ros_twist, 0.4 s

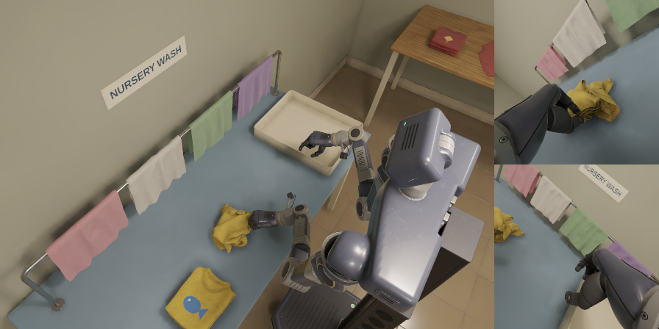R 444 -355 1002, 35 13 -93, 87 32 38, 30, tips 15 16 124, 15 78 126, 6 43 74, -10 40 66, -21 39 60. L 477 16 851, 40 25 -88, -74 -47 -47, 0, tips 15 -38 125, 17 -52 126, 6 -45 63, -10 -43 56, -22 -42 51. Base. Camera 89 646 2218, 34 -51 -79, -81 -59 3

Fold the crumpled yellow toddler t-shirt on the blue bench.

right_twist: {linear: {x: 0.000, y: 0.000, z: 0.000}, angular: {x: 0.00, y: 0.00, z: 0.00}}
right_gripper: {position: 0.030}
right_thumb: {thumb_x: 0.000, thumb_y: 0.000, thumb_z: 0.000}
right_index: {index_x: 0.000, index_y: 0.000, index_z: 0.000}
right_middle: {middle_x: 0.000, middle_y: 0.000, middle_z: 0.000}
right_ring: {ring_x: 0.000, ring_y: 0.000, ring_z: 0.000}
right_little: {little_x: 0.000, little_y: 0.000, little_z: 0.000}
left_twist: {linear: {x: 0.009, y: -0.001, z: 0.084}, angular: {x: -0.04, y: 0.08, z: -0.11}}
left_gripper: {position: 0.000}
left_thumb: {thumb_x: 0.000, thumb_y: 0.000, thumb_z: 0.000}
left_index: {index_x: 0.000, index_y: 0.000, index_z: 0.000}
left_middle: {middle_x: 0.000, middle_y: 0.000, middle_z: 0.000}
left_ring: {ring_x: 0.000, ring_y: 0.000, ring_z: 0.000}
left_little: {little_x: 0.000, little_y: 0.000, little_z: 0.000}
cmd_vel: {linear: {x: 0.000, y: 0.000}, angular: {z: 0.000}}
